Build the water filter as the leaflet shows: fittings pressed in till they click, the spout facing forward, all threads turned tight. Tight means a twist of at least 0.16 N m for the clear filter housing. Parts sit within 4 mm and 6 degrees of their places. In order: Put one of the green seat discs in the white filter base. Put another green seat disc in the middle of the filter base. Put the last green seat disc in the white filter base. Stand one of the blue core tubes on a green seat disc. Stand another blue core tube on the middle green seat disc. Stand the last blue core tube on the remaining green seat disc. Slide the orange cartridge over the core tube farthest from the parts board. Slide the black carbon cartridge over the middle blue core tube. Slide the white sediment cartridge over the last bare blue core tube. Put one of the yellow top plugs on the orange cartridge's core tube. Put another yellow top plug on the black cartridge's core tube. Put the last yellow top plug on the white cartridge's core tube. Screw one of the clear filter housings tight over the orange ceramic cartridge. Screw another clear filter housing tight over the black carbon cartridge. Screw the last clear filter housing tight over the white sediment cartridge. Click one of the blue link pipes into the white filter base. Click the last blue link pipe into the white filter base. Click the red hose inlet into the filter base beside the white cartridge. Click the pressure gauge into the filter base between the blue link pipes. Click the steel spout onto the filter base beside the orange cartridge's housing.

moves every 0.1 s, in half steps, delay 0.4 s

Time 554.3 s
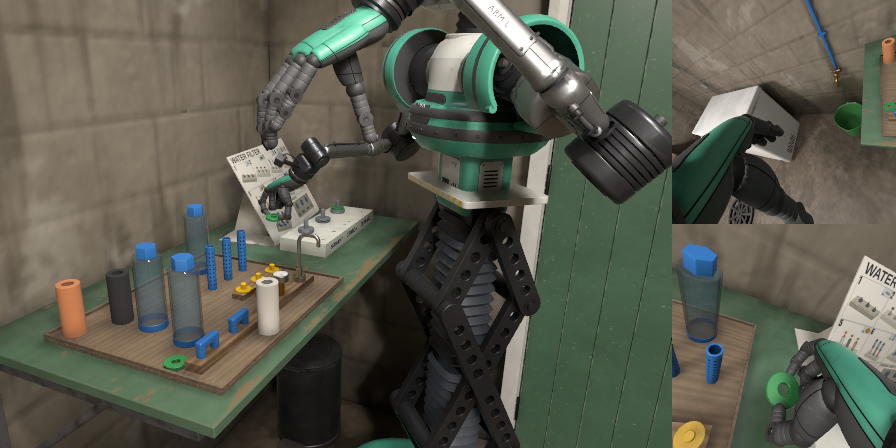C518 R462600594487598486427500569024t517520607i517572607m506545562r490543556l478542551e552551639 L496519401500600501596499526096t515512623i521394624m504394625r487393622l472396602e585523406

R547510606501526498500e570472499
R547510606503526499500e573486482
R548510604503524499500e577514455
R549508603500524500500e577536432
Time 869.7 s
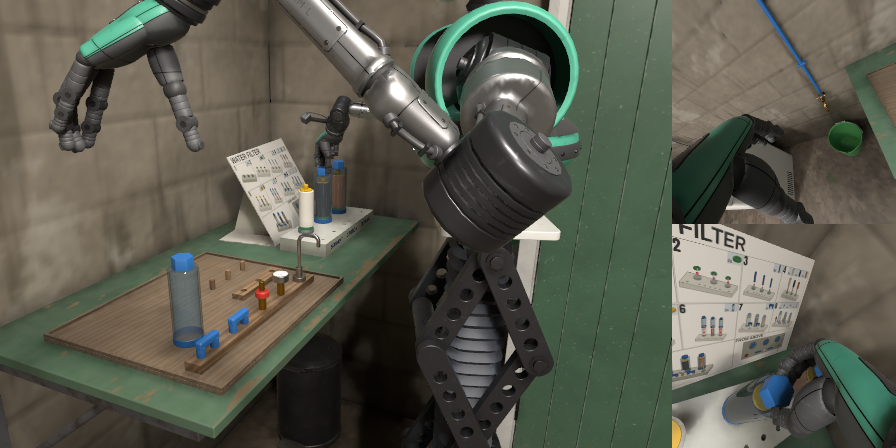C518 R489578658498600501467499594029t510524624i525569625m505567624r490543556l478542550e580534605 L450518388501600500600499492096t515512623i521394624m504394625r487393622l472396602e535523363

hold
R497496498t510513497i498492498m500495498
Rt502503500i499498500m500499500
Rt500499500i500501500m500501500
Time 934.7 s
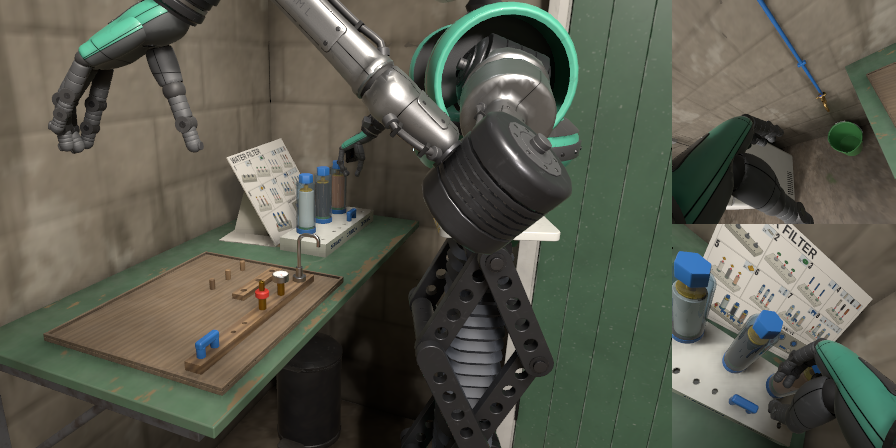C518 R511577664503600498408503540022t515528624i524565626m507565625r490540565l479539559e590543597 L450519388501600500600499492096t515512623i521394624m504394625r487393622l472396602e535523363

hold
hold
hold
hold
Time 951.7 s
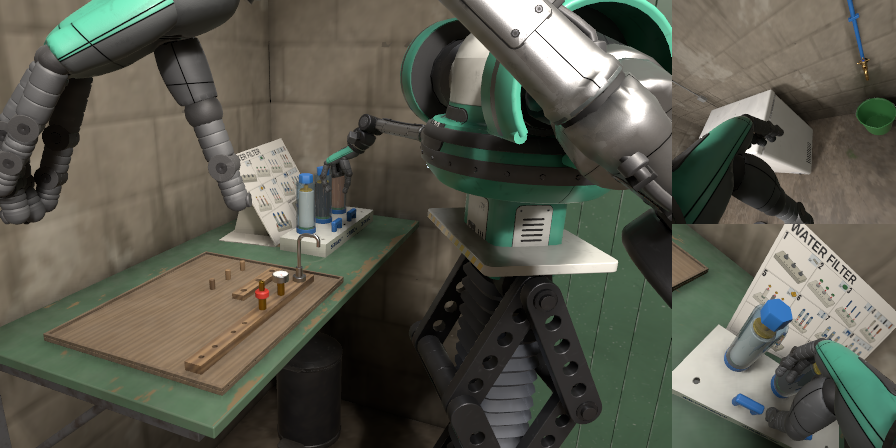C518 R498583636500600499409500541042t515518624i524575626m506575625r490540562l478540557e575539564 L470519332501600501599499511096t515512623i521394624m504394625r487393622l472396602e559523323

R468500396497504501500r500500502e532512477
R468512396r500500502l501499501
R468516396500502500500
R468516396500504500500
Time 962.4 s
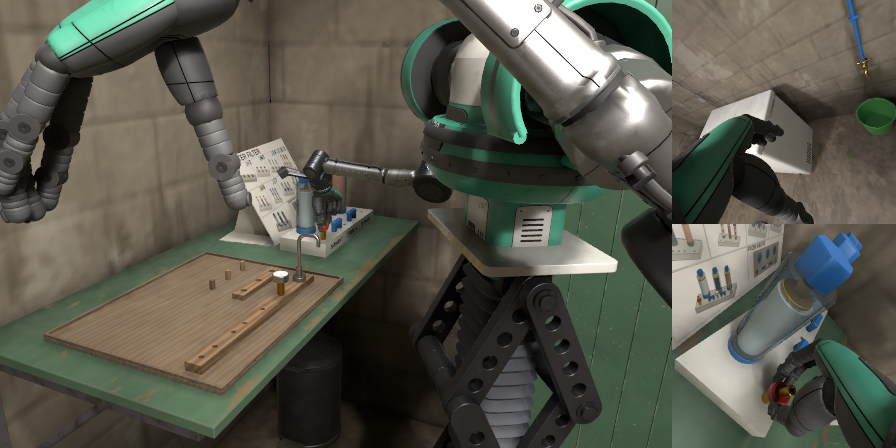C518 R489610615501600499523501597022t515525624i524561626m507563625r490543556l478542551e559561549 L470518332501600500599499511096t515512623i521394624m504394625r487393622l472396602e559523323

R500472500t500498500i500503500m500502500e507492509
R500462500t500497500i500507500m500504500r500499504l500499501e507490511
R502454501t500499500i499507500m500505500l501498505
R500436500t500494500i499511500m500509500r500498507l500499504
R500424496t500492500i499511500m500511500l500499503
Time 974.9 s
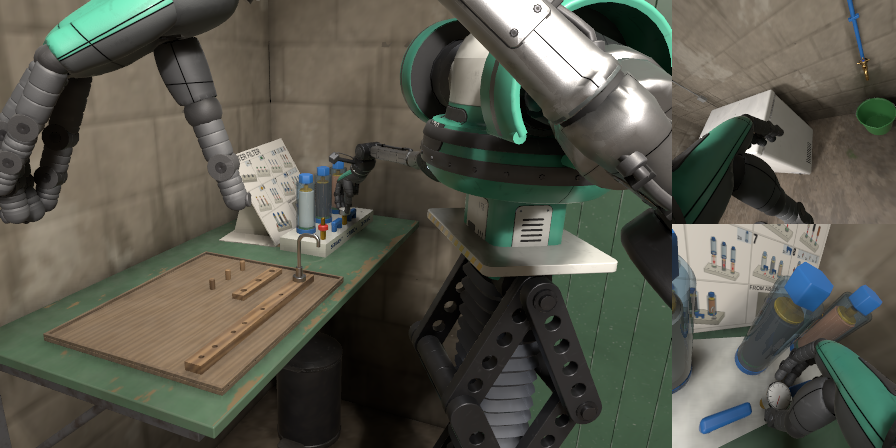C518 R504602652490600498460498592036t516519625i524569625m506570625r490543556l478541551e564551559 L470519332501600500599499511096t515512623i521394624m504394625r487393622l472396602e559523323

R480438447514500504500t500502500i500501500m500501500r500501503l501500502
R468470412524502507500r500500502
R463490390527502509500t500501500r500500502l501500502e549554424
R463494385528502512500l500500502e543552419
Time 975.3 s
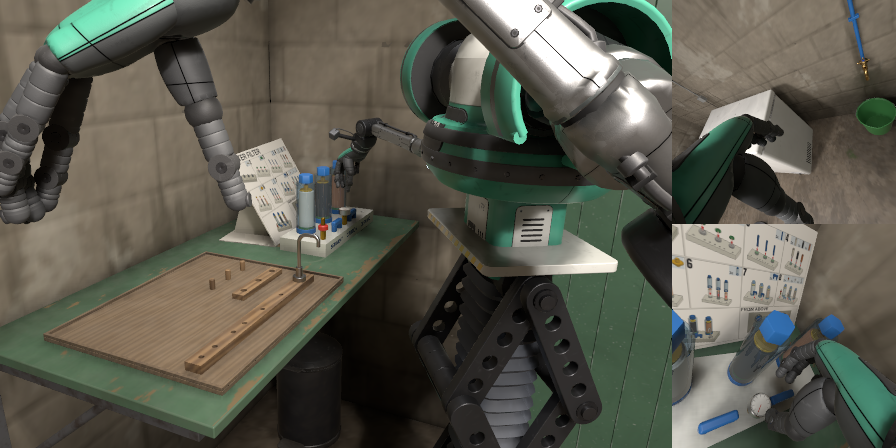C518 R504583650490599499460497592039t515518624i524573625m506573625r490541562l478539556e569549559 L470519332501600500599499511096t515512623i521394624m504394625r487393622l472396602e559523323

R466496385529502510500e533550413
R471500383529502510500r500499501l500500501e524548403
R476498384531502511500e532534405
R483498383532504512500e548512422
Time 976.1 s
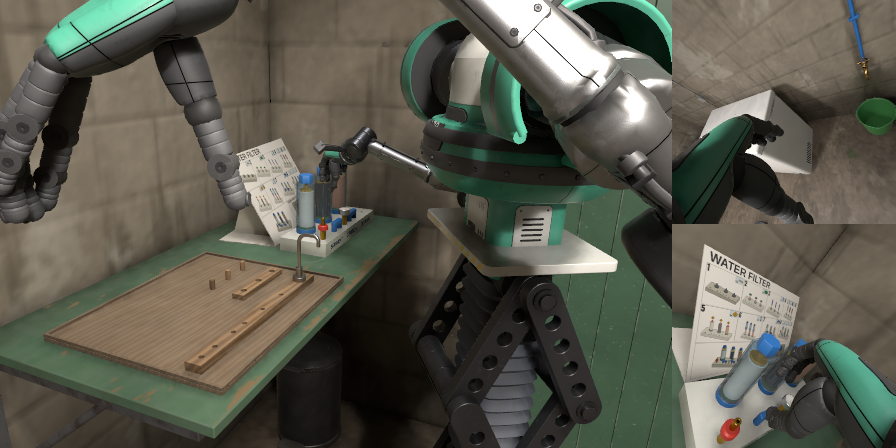C518 R492578607478589540468455583039t515520624i524573625m506574625r490540566l479539559e585566527 L470519332501600500599499511096t515512623i521394624m504394625r487393622l472396602e559523323

R528502384532502509500e559458486
R535500386531502511500e549454510
R541494390531502511500e537454531
R547492393530502508500e522462545
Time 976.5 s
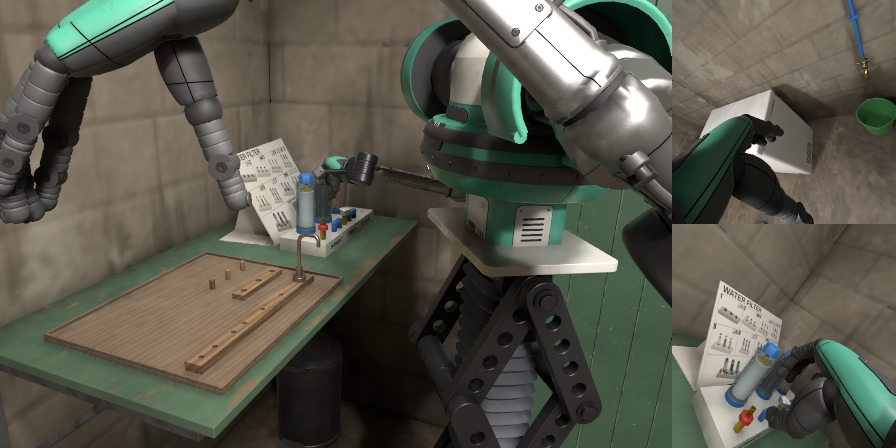C518 R494577584473575561476434571039t515520624i524573625m506574625r490540566l479539559e598561516 L470519332501600500599499511096t515512623i521394624m504394625r487393622l472396602e559523323

R552490399530504508500e507470555
R557490403528504507500e499484537
R555498410526504506500e501496503
R551512421524504507500
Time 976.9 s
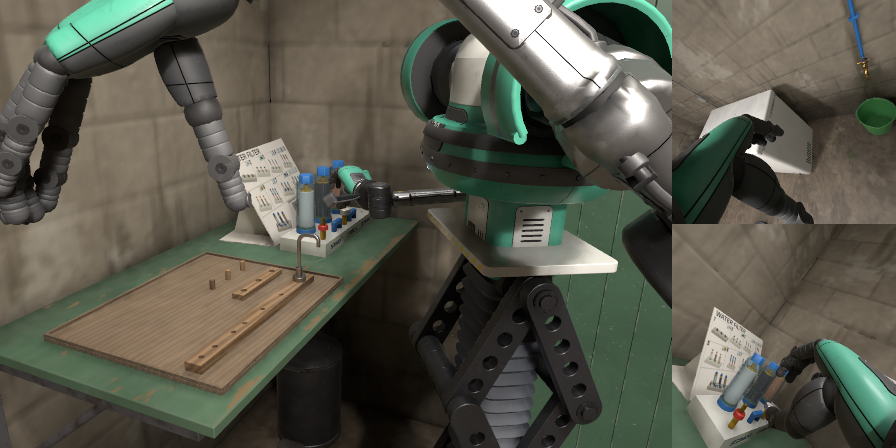C518 R503575562470558576483418555039t515520624i524573625m506574625r490540566l479539559e606552521 L470519332501600501599499511096t515512623i521394624m504394625r487393622l472396602e559523323

R537520441518502506500
R525524461511502502500
R511518481
R503508495503500499500
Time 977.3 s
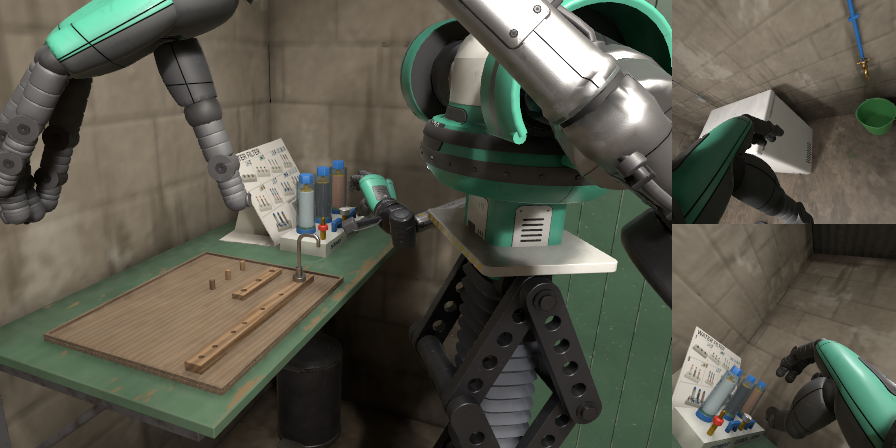C518 R515574544470541586490409540039t515520624i524573625m506574625r490540566l479539559e607550524 L470518332501600500599499511096t515512623i521394624m504394625r487393622l472396602e559522323

hold
hold
hold
B500498495
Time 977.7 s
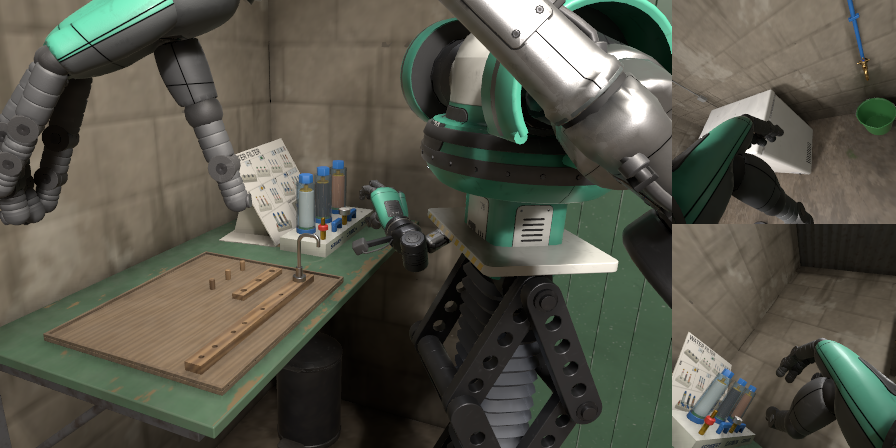C518 R518577539470536589491407535039t515520624i524573625m506574625r490540566l479539559e606551521 L470519332501600501599499511096t515512623i521394624m504394625r487393622l472396602e559523323

B500495487
B500490478
B500486468
B499481459
B499478451
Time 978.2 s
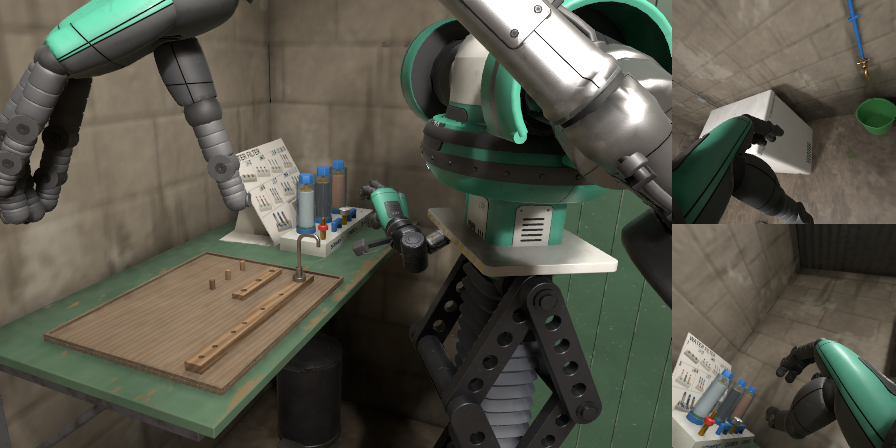C518 R519577540471535589492406534039t515520624i524573625m506574625r490540566l479539559e607551521 L469519333500600501600499510096t515512623i521394624m504394625r487393622l472396602e557523324

B499474443
B498472435
B498469429
B498467425
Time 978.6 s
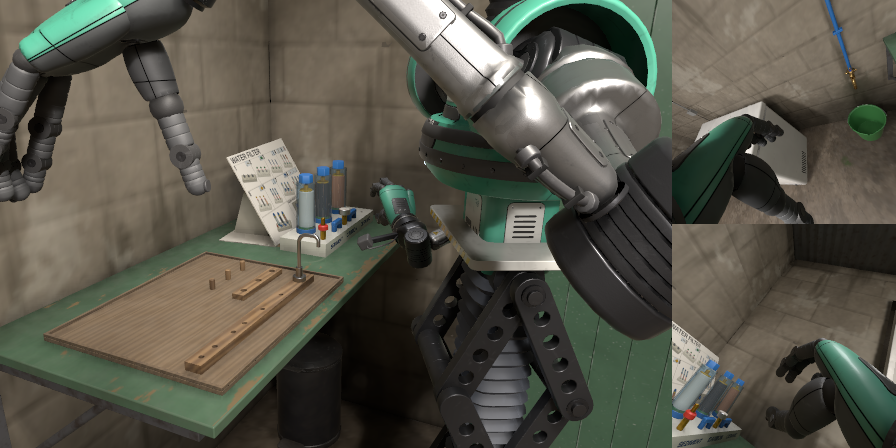C518 R528577550480535591495406535039t515520624i524573625m506574625r490540566l479539559e615551523 L458519349501600501600499500096t515512623i521394624m504394625r487393622l472396602e542523333

B498464421
B497463417
B497462415
B497462414
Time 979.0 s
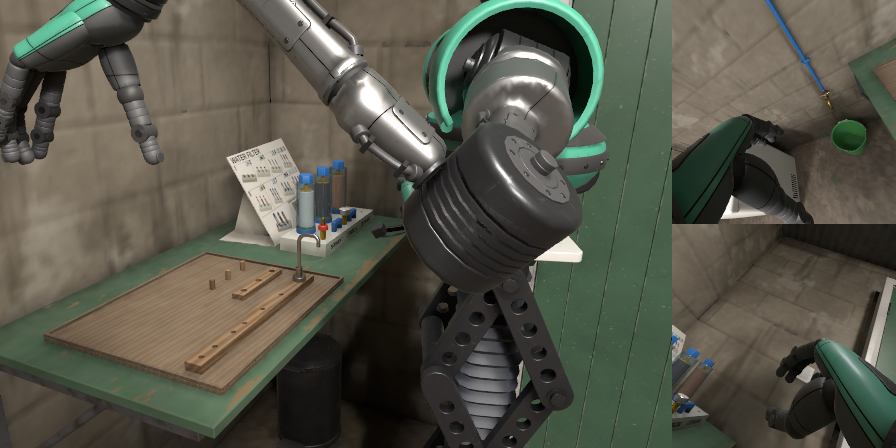C518 R548577567498535594502406535039t515520624i524573625m506574625r490540566l479539559e628551524 L440519383501600500598499481096t515512623i521394624m504394625r487393622l472396602e519523352

B497462415
B497463416
B497464419
B498466423
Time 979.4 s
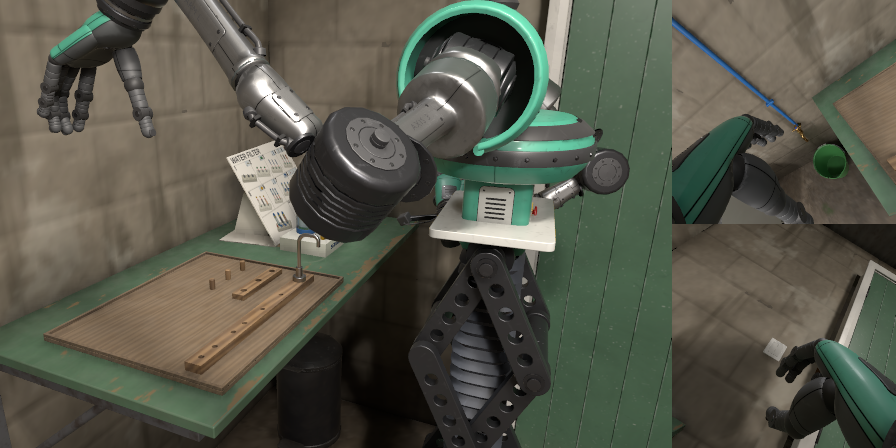C518 R576577583520535591510406534039t515520624i524573625m506574625r490540566l479539559e645551521 L428519430501600500591499458096t515512623i521394624m504394625r487393622l472396602e497522381

B498468428
B498471433
B499474440
B499477448
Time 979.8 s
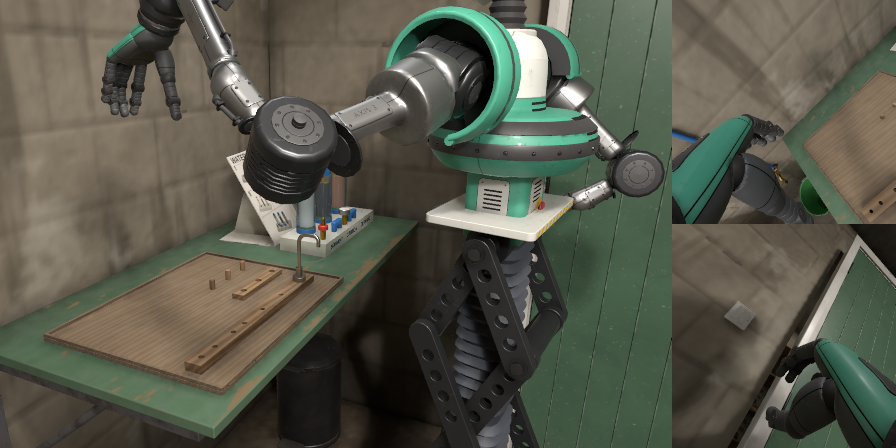C518 R608577591541535584518407531039t515520624i524573625m506574625r490540566l479539559e659551515 L428519478501600500578499437096t515512623i521394624m504394625r487393622l472396602e483522413

B499480456
B499484464
B500488474
B500493483
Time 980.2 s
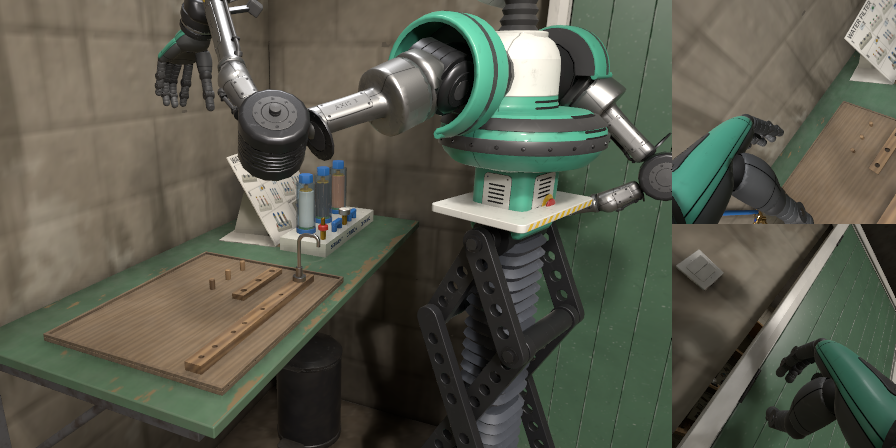C518 R634577592556535575523407527039t515520624i524573625m506574625r490540566l479539559e669551508 L436518514501600500565499424096t515512623i521394624m504394625r487393622l472396602e478522438

hold
hold
hold
hold
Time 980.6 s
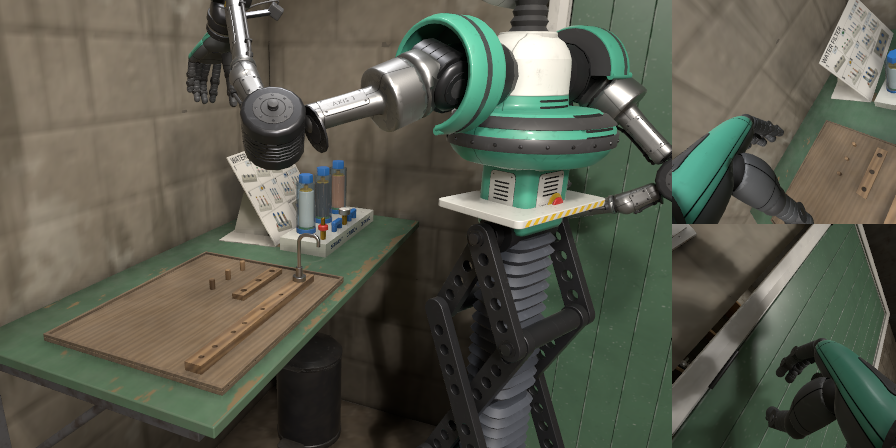C518 R647577591563535569526407524039t515520624i524573625m506574625r490540566l479539559e673551504 L442518532501600499558499418096t515512623i521394624m504394625r487393622l472396602e477522451

hold
hold
hold
Li501500500r500508501l500501501
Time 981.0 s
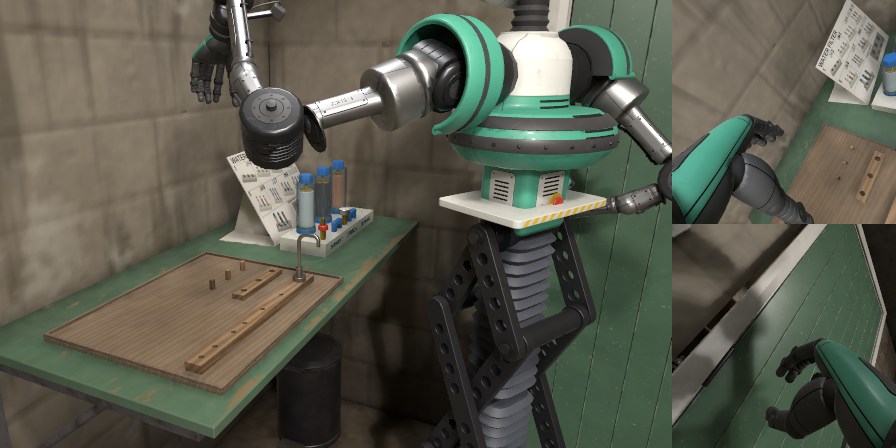C518 R647577590564535569526406524039t515520624i524573625m506574625r490540566l479539559e673551504 L442519533501600500557499418096t515512623i521394624m504394625r487393622l472396602e477523451

Li502500500m501500500r500538496l502520507
Lm502500500r502563471l505552499
Li502500500r502554450l507563471
Lr502528451l505543452
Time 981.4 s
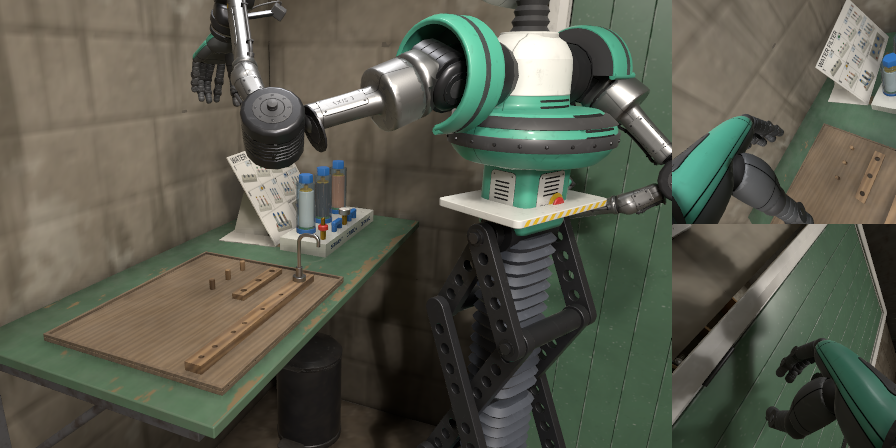C518 R648577590564535569526407524039t515520624i524573625m506574625r490540566l479539559e673551504 L442518533501600500557499418096t515512623i521394624m504394625r487393622l472396602e477523451

Lr501505472l502514460
Ll500500484
Lr500500497l501500498
L506506501501498498500t500495501i500509501m500506500l501500497
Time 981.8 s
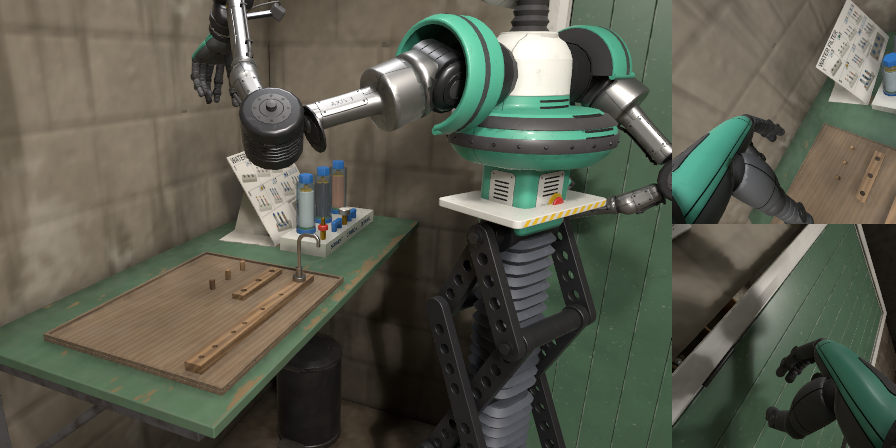C518 R647577590564535569526406524039t515520624i524573625m506574625r490540566l479539559e673551504 L442519533501600500557499418096t515512623i523395624m506394625r489459584l478457590e477523451

R496500500 L519518504505492496500t500489501i500514501m500511500r500500499
R496500500499500502500 L531540507509488496500t500489501i500514500m500512500
L538564506510484494500t500487500i500511500m500512500
L541584505511482493500t500487500i500512500m500512500
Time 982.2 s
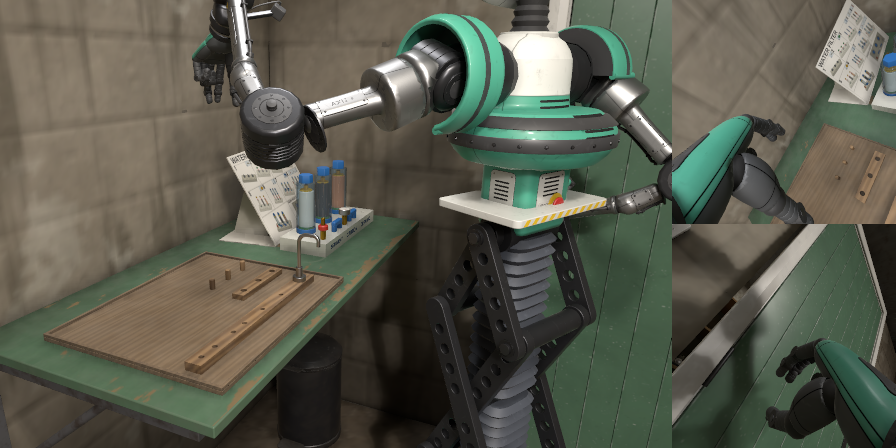C518 R647577590564535569526406524039t515520624i524573625m506574625r490540566l479539559e673551504 L442519533501600500557499418096t515512623i524395624m506394625r490460567l479462563e477523451

L542592504511482493500t500487500i500513500m500512500
L544596505512484495500t500487500i500512500m500512500
L543598506512484495500t500489500i500512500m500512500
L544598507512484495500t500490500i500505500m500512500
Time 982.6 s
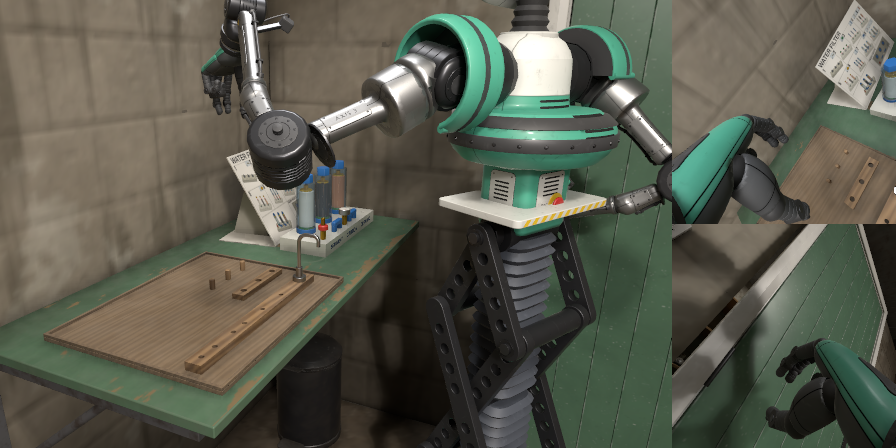C518 R647577590563536568527407525039t515520624i524573625m506574625r490540566l479539559e673551504 L449529534504600506565502424072t515498624i524412625m506409625r490460566l479461560e484538451

L544598507512484495500t500491500i500505500m500505500
L544598507512484495500t500498500m500505500
L543598506514482496500t500497500
L543598506513482498500t500497499i500503499m500504499r500500499
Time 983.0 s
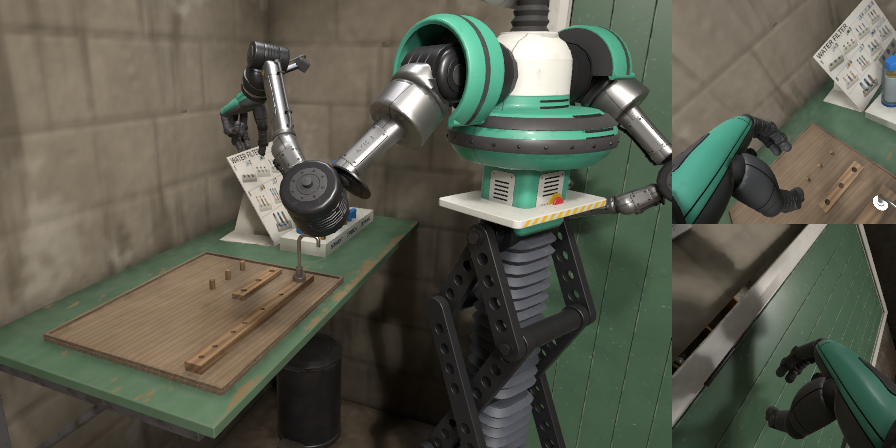C518 R647577590563536569527407525039t515520624i524573625m506574625r490540566l479539559e673551504 L458549535507598516574506433042t515483624i524428625m506424625r490460566l479461559e500554447

L545598506513484498500t501485496i499508498m500508497r500500497l500499498
L544598507513486498500t500498500i500501500m500501500r500499500l500499500
L543598506513484498500t501491498i499504499m500504499r500500499l500499499
L538594506512486500500t499507502i500495501m501496502r500500502l500500501
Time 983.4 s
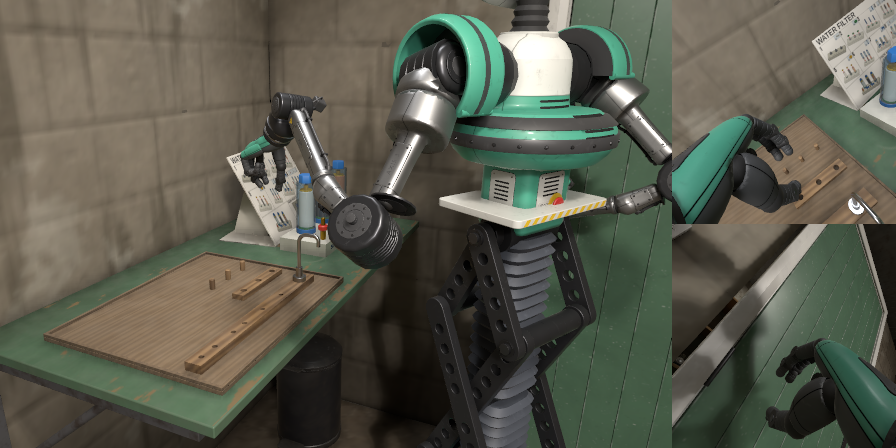C518 R647577590563536569527407525039t515520624i524573625m506574625r490540566l479539559e673551504 L466566537507597525581509442032t515478624i524431625m506430625r490460566l479461559e515562443

L532588505509488501500
L522572501507492500500r500500501e546496497
L515552502504494500500m500499500e513490486
L506532501e496492486
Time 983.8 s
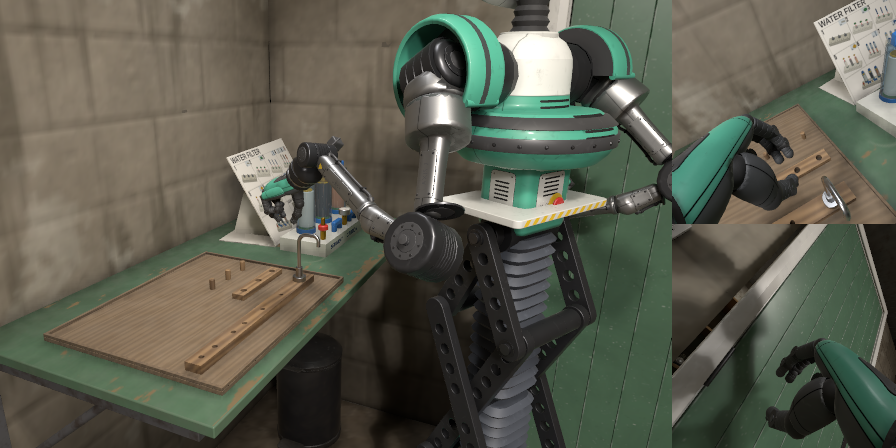C518 R647577590563536569527407525039t515520624i524573625m506574625r490540566l479539559e673551504 L476589539505593536588513454019t516469623i523435624m506435624r490460565l479460559e542566440

L502514501
L500504500501500498500
hold
hold
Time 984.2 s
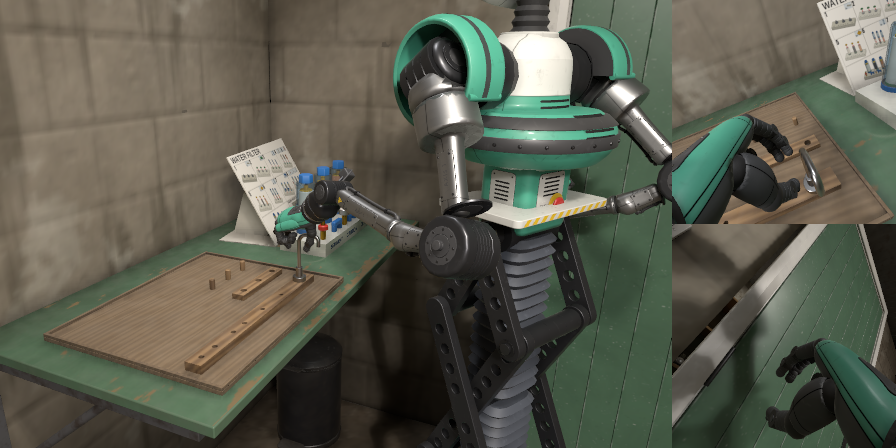C518 R647577590563536569527407525039t515520624i524573625m506574625r490540566l479539559e673551504 L480602539502592540590515460029t515475624i523431625m507431625r490460566l478461559e547565439

L499514506502500501500
L497532512
L499544518502498501500
L500546521e494510518
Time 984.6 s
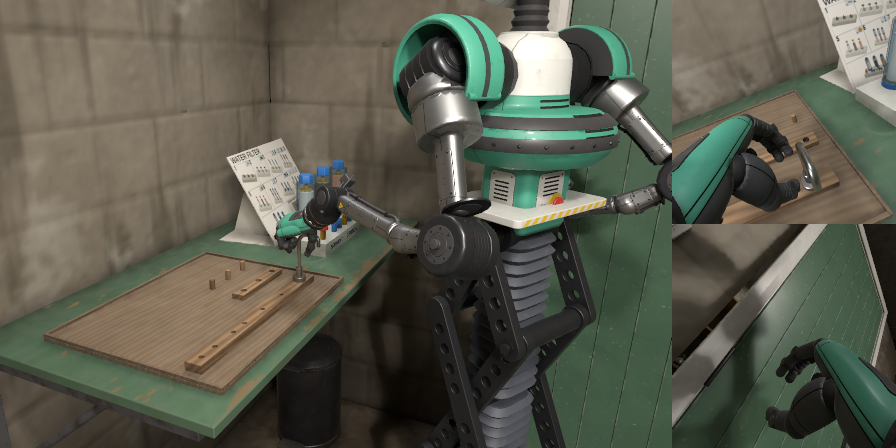C518 R647577590563536569527407525039t515520624i524573625m506574625r490540566l479539559e673551504 L480603539503591540590515460029t515475624i523431625m507432625r490460566l478461559e547565438

L501546522e482508510
L501544519t500497500i500502500m500503500e484508511
L500536516t500495500i500504500m500505500e495510516
L498524511t500495500e501508514
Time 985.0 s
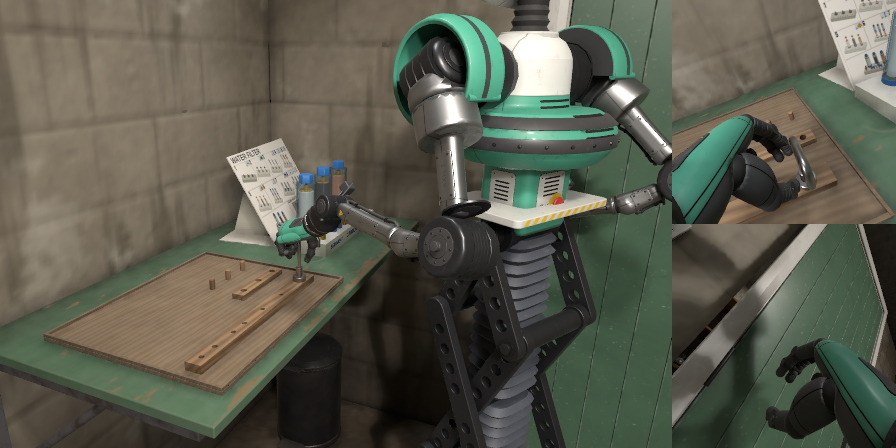C518 R647577590563536569527407525039t515520624i524573625m506574625r490540566l479539559e673551504 L480610542502591541591516461029t515475624i523431625m507431625r490460566l478461559e548567442

L500512507t500495500i500504500m500505500
Lt500496500i500504500m500505500
Lt500496500i500504500m500505500
Lt500496500i500504500m499500500
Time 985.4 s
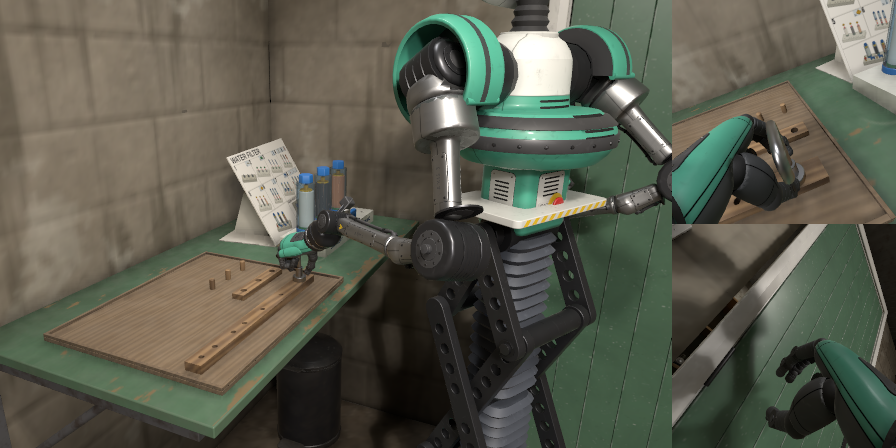C518 R647577590563536569527407525039t515520624i524573625m506574625r490540566l479539559e673551504 L480619546502591541591516461023t515472624i523434625m507435625r490460566l478461559e545568445

Lt500501500i500504500
Li500504500m500500499
hold
Lt501493498m500503499r500500499
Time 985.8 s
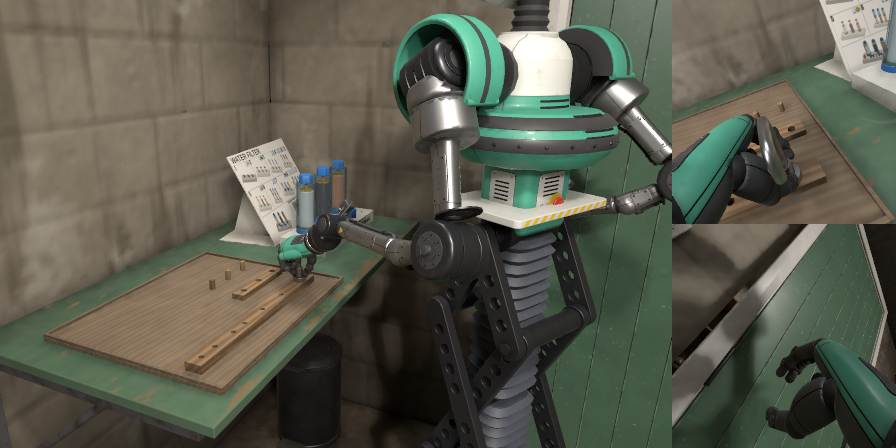C518 R647577590563536569527407525039t515520624i524573625m506574625r490540566l479539559e673551504 L480620547502591541591516461015t515469625i523438625m507439626r490460566l478461559e546569445

Lt501489498i500502499m500504499r500500497l501500497
hold
Lt501488497i499504498m500505498r500500497
Lt501486496m500506498r500500497l501500498
